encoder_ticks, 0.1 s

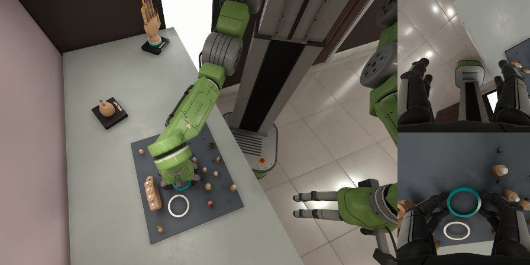R joints 11 7 32 52 143 112 18, 536 -285 22, 0 0 -100, -41 91 0, 61, tips 19 -37 146, 18 39 146, -18 39 146, -18 -39 146. L joints -11 9 50 51 125 141 -134, 562 106 167, 0 0 -100, 0 -100 0, 126, tips 18 74 147, 18 -74 147, -18 -74 147, -18 74 147. Torso joints 808. Base. Camera 674 -182 638, -47 -13 -87, -24 97 -1
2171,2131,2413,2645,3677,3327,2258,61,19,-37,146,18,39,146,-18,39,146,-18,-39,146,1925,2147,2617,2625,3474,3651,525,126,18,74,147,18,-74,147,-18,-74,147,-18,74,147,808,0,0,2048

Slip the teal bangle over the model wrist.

2170,2133,2411,2644,3678,3324,2260,40,19,-30,146,18,28,145,-18,27,145,-18,-28,145,1925,2148,2617,2625,3474,3651,525,126,18,74,147,18,-74,147,-18,-74,147,-18,74,147,808,0,0,2048
